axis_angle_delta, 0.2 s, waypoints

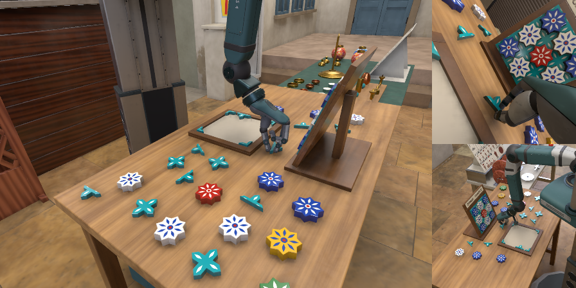R 471 176 17, 16 -16 -97, 78 63 2, 0, tips 15 36 125, 16 56 126, 6 43 74. Base. Camera 954 -259 392, -77 41 -49, 48 87 -4

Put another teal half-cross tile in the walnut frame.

position: 0.0 0.0 0.4; gripper: 0.0; thumb: 0.0 0.2 -0.1; index: 0.0 -0.3 -0.1; middle: 0.0 0.0 -0.2
base: 0.0 0.0 0.1
